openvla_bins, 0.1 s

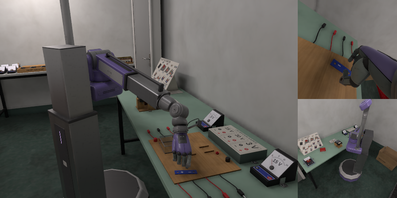R 152 278 978, 3 95 30, -1 30 -95, 13, tips 17 25 104, 17 70 105, 6 37 87, -9 31 78, -18 33 70. Base. Camera 606, -4 -95 -31

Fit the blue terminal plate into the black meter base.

128 130 129 130 128 127 36 128 128 128 128 128 128 128 128 128 128 128 128 128 128 128 128 128 128
